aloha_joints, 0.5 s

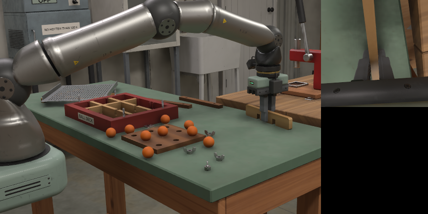R joints 24 66 27 47 -26 72 -82, 727 -169 16, 0 0 -100, 98 -21 0, 11. Torso joints 506. Base. Camera -275 -988 369, 58 78 -24, 79 -61 -5
[0.419, 1.152, 0.474, 0.816, -0.452, 1.252, -1.425, 0.10, 0.506, 0.000, 0.000, 0.000]

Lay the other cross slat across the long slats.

[0.433, 1.010, 0.500, 0.928, -0.435, 1.290, -1.302, 0.00, 0.505, 0.000, 0.000, 0.000]
